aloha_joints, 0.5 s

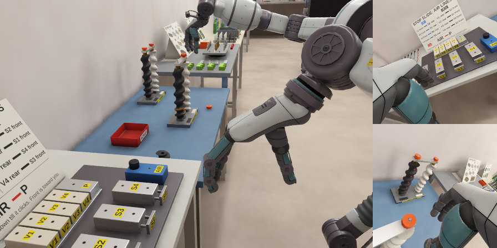R joints 56 82 -11 87 49 -88 60, 631 -834 354, 1 -1 -100, 40 -91 1, 50, tips 21 23 153, 34 93 154, 9 93 155. L joints 77 87 -39 140 66 -75 54, 542 345 330, 0 1 -100, -100 0 0, 119, tips 22 14 152, 30 -130 154, 6 -130 154. Torso joints 422. Base. Camera 649 851 664, 2 -92 -40, -100 0 -4
[1.340, 1.519, -0.686, 2.435, 1.155, -1.306, 0.941, 1.00, 0.022, 0.014, 0.152, 0.030, -0.130, 0.154, 0.006, -0.130, 0.154, 0.979, 1.437, -0.192, 1.515, 0.848, -1.538, 1.048, 0.42, 0.021, 0.023, 0.153, 0.034, 0.093, 0.154, 0.009, 0.093, 0.155, 0.422, 0.000, 0.000, 0.000]

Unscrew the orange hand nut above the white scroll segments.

[1.339, 1.520, -0.686, 2.435, 1.155, -1.303, 0.941, 1.00, 0.022, 0.014, 0.152, 0.030, -0.130, 0.154, 0.006, -0.130, 0.154, 1.344, 1.206, -0.326, 1.427, 0.556, -1.835, 1.097, 0.42, 0.022, 0.022, 0.153, 0.034, 0.093, 0.154, 0.009, 0.093, 0.155, 0.422, 0.000, 0.000, 0.001]
